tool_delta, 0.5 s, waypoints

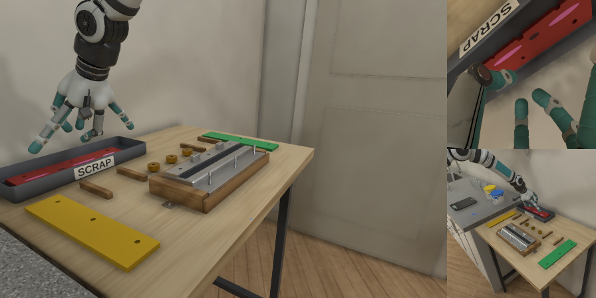R -327 162 584, -43 87 25, -75 -50 45, 28, tips 0 -22 147, 113 -37 129, 13 18 146, -13 18 146, -113 -36 129. Base. Camera 258, 1 32 95, 100 -3 0

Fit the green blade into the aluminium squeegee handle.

R410469466501494538539t500480500i500500500m512518500r488518500l501500501 B500500500
